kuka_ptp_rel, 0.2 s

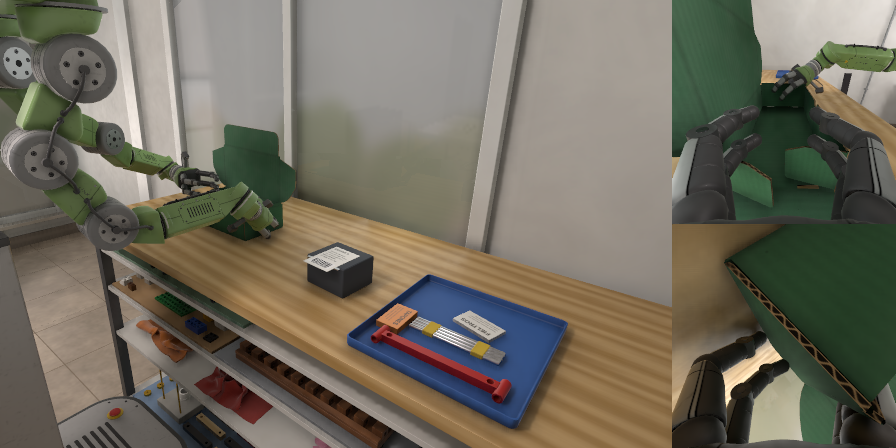R joints 8 -28 48 75 57 -59 -77, 578 -138 38, 74 41 -53, 3 78 63, 43, tips 18 -26 145, 18 33 146, -18 34 146, -18 -1 143. L joints 22 36 16 16 129 -138 26, 562 139 99, 0 -100 -8, -100 0 -1, 55, tips 19 36 147, 18 -36 147, -18 -35 146, -18 38 147. Torso joints 716. Base. Camera -262 -1056 508, 74 57 -36, 62 -78 3

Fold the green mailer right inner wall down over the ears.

R: PTP_REL {A1 -0.33, A2 -0.86, A3 2.36, A4 0.85, A5 -2.22, A6 -2.00, A7 4.66}
R: GRIP(41.2)
R: SET_ring({ring_x 0.0, ring_y -1.1, ring_z 0.7})
L: PTP_REL {A1 0.05, A2 -0.42, A3 1.27, A4 0.09, A5 0.48, A6 -0.04, A7 0.65}
L: GRIP(56.2)
